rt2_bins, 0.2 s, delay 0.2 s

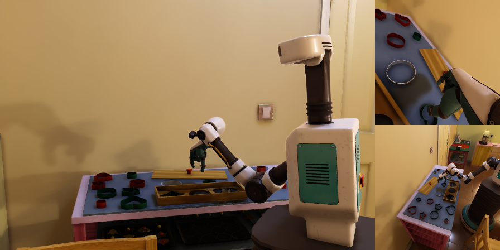R 586 -382 94, 0 0 -100, 87 -49 0, 38, tips 15 10 124, 15 83 125, 7 44 74, -10 41 66, -22 39 60. Base. Camera -116 999 532, 47 -87 -16, -88 -48 0

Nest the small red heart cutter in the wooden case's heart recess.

0 118 93 128 127 128 100 153 128 128 128 128 128 128 128 128 128 128 128 128 128 128 128 128 128 128
